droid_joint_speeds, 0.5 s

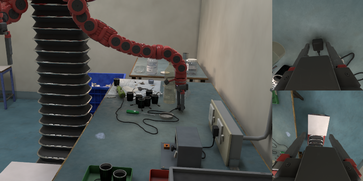R joints 33 37 -33 5 21 -39 41, 609 15 383, 0 0 -100, 0 -100 0, 80. L joints 109 20 -8 7 -7 -28 10, 50 743 35, 1 7 -100, 97 25 3, 56. Torso joints 740. Camera 1556 603 585, -95 -8 -29, -9 100 2

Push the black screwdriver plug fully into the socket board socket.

[0.00, 0.00, 0.00, 0.00, 0.00, 0.00, 0.00, 0.00, -0.06, -0.01, 0.04, 0.01, 0.04, -0.01, -0.02, 0.80, 0.000]
